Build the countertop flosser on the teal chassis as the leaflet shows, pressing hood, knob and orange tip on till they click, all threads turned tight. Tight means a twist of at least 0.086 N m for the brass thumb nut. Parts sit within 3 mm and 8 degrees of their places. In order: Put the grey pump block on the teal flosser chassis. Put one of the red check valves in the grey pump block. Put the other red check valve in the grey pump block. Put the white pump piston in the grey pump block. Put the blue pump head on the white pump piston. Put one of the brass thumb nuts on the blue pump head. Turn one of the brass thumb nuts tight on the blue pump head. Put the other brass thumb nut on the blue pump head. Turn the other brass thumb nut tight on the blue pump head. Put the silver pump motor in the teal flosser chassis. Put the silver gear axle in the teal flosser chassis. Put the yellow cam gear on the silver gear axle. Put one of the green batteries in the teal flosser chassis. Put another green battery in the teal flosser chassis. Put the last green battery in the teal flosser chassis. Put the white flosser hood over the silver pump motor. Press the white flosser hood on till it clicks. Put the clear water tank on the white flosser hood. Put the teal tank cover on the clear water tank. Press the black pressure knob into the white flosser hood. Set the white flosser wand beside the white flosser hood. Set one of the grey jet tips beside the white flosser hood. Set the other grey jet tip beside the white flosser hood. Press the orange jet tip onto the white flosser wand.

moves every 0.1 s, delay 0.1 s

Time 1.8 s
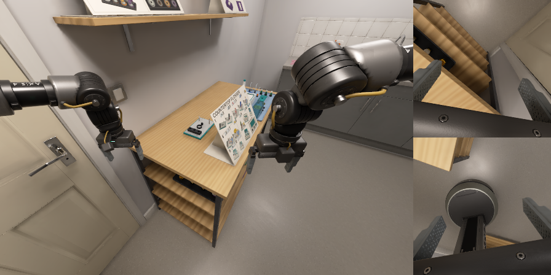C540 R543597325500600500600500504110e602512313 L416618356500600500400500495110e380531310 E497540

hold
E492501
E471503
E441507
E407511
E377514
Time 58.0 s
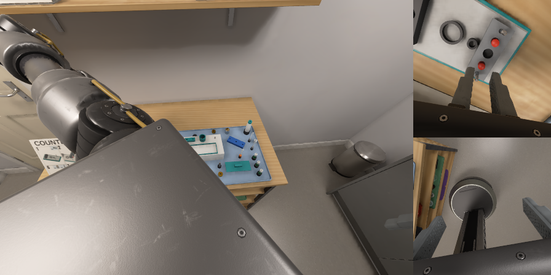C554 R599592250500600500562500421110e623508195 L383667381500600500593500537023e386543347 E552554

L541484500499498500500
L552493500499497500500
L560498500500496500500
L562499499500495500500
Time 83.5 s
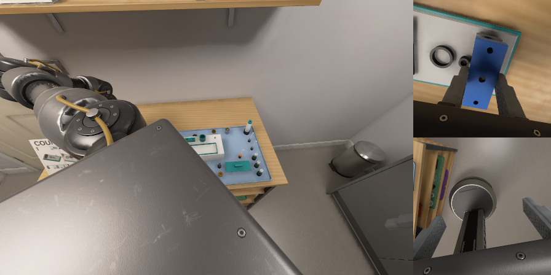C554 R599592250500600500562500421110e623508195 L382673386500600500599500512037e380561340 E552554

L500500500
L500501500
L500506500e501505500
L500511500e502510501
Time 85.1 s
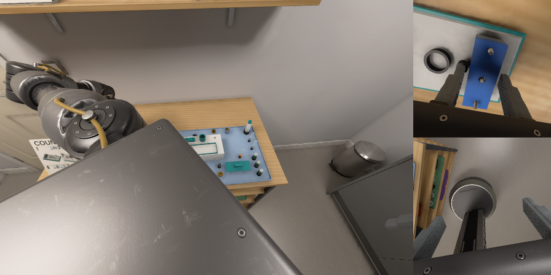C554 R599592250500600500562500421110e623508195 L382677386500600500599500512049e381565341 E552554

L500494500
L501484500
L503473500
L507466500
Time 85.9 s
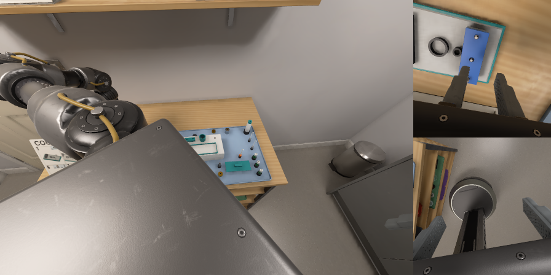C554 R599592250500600500562500421110e623508195 L388662387500600500599500512036e378557338 E552554

L551496505
L557502505
L562506505
L565508505500501500500
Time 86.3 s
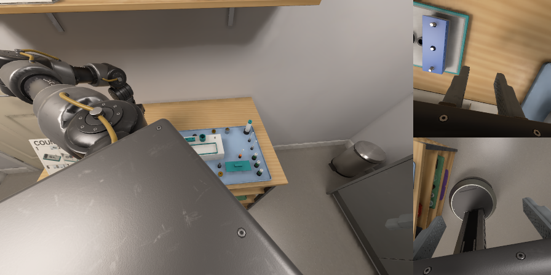C554 R599592250500600500562500421110e623508195 L408661388500600500599500512036e381558342 E552554

L565508505
L564508505
L564507505
L564508505
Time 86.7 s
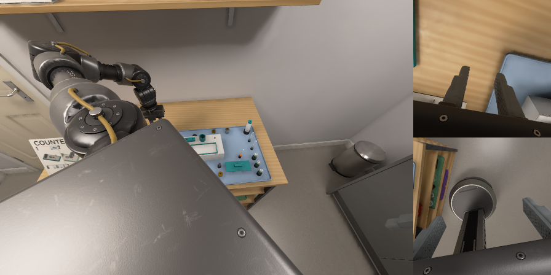C554 R598592250500600500562500421110e623508195 L432664390500600500599500511036e392558356 E552554

L564508505
L564508505
L564507504
L564507505e557502529
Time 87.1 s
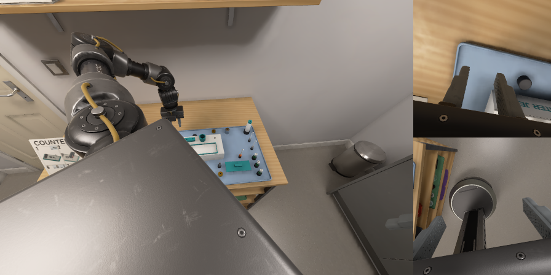C554 R598592250500600500562500421110e623508195 L456667392500600500599500511036e410559370 E552554

L565508505500501500500
L565507506
L563508504
L564508504
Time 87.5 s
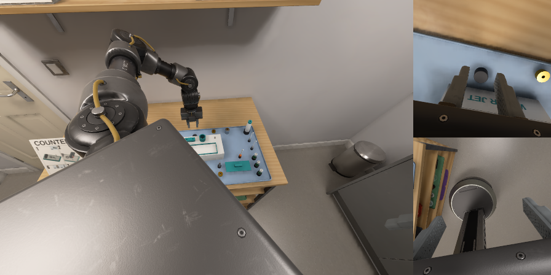C554 R598592250500600500562500421110e623508195 L480670394500600500599500510036e432561380 E552554

L560510504
L557513505
L543515504
L527516502
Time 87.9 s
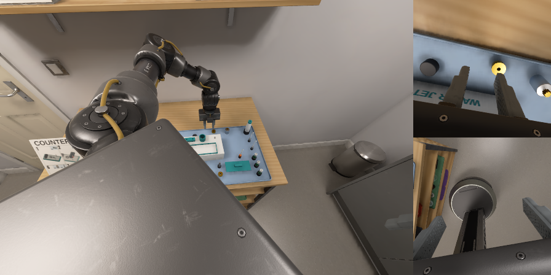C554 R598592250500600500562500421110e623508195 L503674396499600500599501510036e455565383 E552554

L511512501
L503507500
hold
hold
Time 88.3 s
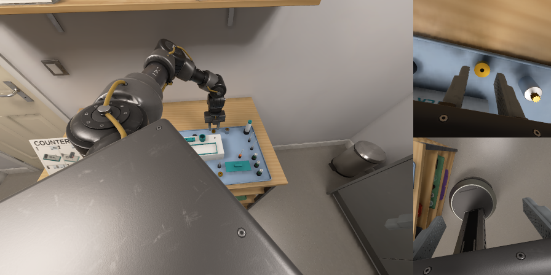C554 R598592250500600500562500421110e623508195 L508678396500600500600500510036e463569383 E552554

hold
L500508500
L500515500
L499518500
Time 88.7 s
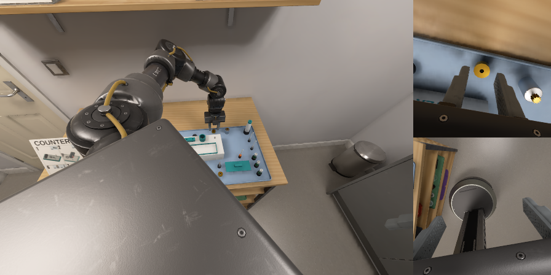C554 R598592250500600500562500421110e623508195 L507680396500600500599500510036e463569383 E552554

L500515500e506506498
hold
L500504500
L500500500
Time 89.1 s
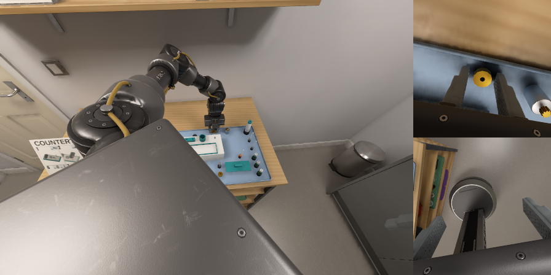C554 R598592250500600500562500421110e623508195 L507685396500600500600500510036e466572382 E552554

L500500500500500500482
hold
L500500500
hold
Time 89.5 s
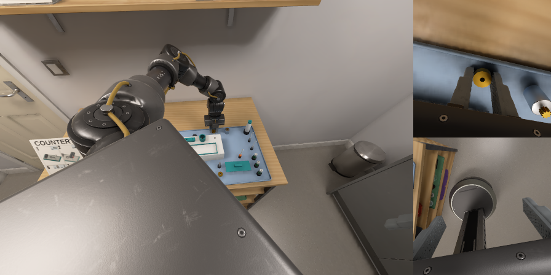C554 R598592250500600500562500421110e623508195 L507685396500600500599500510024e466573382 E552554

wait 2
L499491499500500500492
L497482499
L490474499500498500500
L482474497500496500500
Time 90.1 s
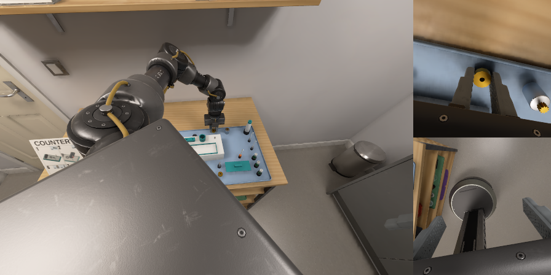C554 R598592250500600500562500421110e623508195 L507682396500600500600500510023e464571382 E552554

L470476495500491500500
L462480494500487500500
L453487492499482500500
L449492492499481500500
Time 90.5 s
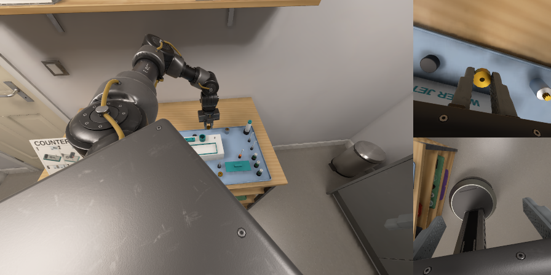C554 R598592250500600500562500421110e623508195 L497673394500600501598500520023e451565383 E552554

L446495491500479500500
L447496491500479500500
L446496491500479500500
L447496491500480500500
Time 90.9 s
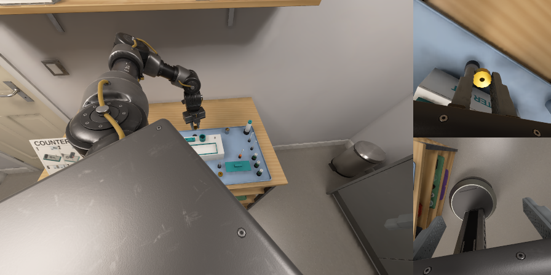C554 R598592250500600500562500421110e623508195 L478671391500600500589500545023e431563379 E552554

L446496491500480500500
L447496491500479500500
L446496491499479500500
L446496491499479500500
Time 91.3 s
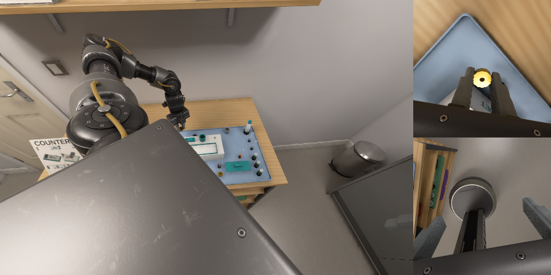C554 R598592250500600500562500421110e623508195 L458669388500600500574500567023e413561371 E552554

L447496491500480500500
L446497491500479501500e462493469
L446497491500479501500e464495467
L446496491500479500500
